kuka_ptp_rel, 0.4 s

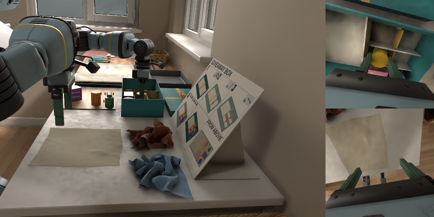R joints 139 43 -82 125 108 -98 84, 402 -158 150, 0 0 -100, 0 -100 0, 110. L joints 132 36 -97 69 96 -89 31, 647 287 61, -1 -1 -100, -2 -100 1, 44. Torso joints 265. Base. Camera 552 -887 444, 15 92 -35, 99 -14 7

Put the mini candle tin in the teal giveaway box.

R: PTP_REL {A1 0.04, A2 -0.05, A3 0.02, A4 -0.07, A5 0.04, A6 -0.04, A7 -0.01}
L: PTP_REL {A1 -0.38, A2 0.06, A3 0.19, A4 0.00, A5 -0.27, A6 0.15, A7 -0.04}
L: GRIP(41.5)
